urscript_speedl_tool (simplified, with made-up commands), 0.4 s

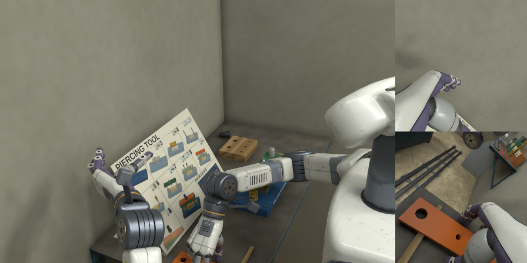R -12 792 769, 0 100 0, -48 0 -88, 68, tips 15 5 124, 24 88 125, 6 89 125, -10 41 66, -21 39 60. L -194 437 772, 21 -13 97, 98 -2 -22, 96, tips 15 12 123, 21 -106 124, 4 -106 125, -13 -107 122, -28 -104 102. Base. Camera 1632, -3 45 89, 100 6 0

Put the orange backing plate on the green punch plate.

right: speedl(in_tool([0.000, 0.000, 0.004, 0.00, 0.00, 0.00]), a=5)
right: rq_move(92)
right: set_thumb([0.000, 0.016, 0.000])
right: set_index([0.000, -0.012, 0.000])
right: set_middle([0.000, -0.012, 0.000])
right: set_ring([0.000, 0.000, 0.000])
right: set_little([0.000, 0.000, 0.000])
left: speedl(in_tool([0.000, 0.000, 0.000, 0.00, 0.00, 0.00]), a=5)
left: rq_move(0)
left: set_thumb([0.000, 0.000, 0.000])
left: set_index([0.000, 0.000, 0.000])
left: set_middle([0.000, 0.000, 0.000])
left: set_ring([0.000, 0.000, 0.000])
left: set_little([0.000, 0.000, 0.000])
set_base([0.000, 0.000, 0.000])
